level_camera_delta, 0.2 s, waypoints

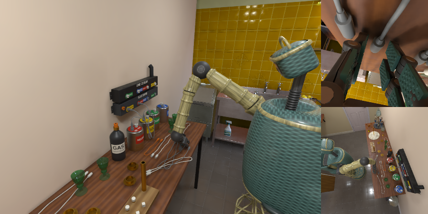R 210 773 1213, 40 66 64, -85 0 53, 30. Base. Camera 804, 0 35 94, 100 -1 0

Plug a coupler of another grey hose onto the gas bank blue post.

R500500500500500500470 B500500500
